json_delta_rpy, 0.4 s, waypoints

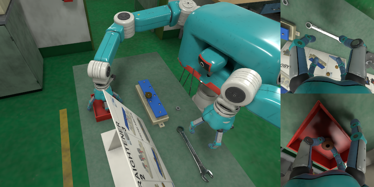R 572 -178 22, 0 -1 -100, 24 97 -1, 26, tips 0 -18 123, 76 0 122, 0 21 123, -76 0 121. L 375 208 169, 0 -1 -100, -82 57 0, 80, tips 0 47 123, 46 0 123, 0 -47 123, -47 0 123. Base. Camera 724 286 640, -40 -53 -75, -83 56 5

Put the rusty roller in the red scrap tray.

{"right": {"position": {"x": 0.0, "y": 0.2, "z": -4.7}, "rotation": {"roll": 0.4, "pitch": -0.1, "yaw": -0.6}, "grip": 0.23, "thumb": {"thumb_x": 0.0, "thumb_y": -2.4, "thumb_z": 0.1}, "index": {"index_x": 0.7, "index_y": 0.0, "index_z": -0.4}, "middle": {"middle_x": 0.0, "middle_y": 2.3, "middle_z": 0.2}, "ring": {"ring_x": -0.2, "ring_y": 0.0, "ring_z": -0.1}}, "left": {"position": {"x": -0.1, "y": -0.1, "z": 0.1}, "rotation": {"roll": 0.3, "pitch": 0.1, "yaw": -0.4}, "grip": 0.64, "thumb": {"thumb_x": 0.0, "thumb_y": 0.2, "thumb_z": 0.0}, "index": {"index_x": 0.2, "index_y": 0.0, "index_z": 0.0}, "middle": {"middle_x": 0.0, "middle_y": -0.3, "middle_z": 0.0}, "ring": {"ring_x": -0.3, "ring_y": 0.0, "ring_z": -0.2}}, "base": {"forward": -0.1, "left": 0.0, "turn_left": 0.1}}
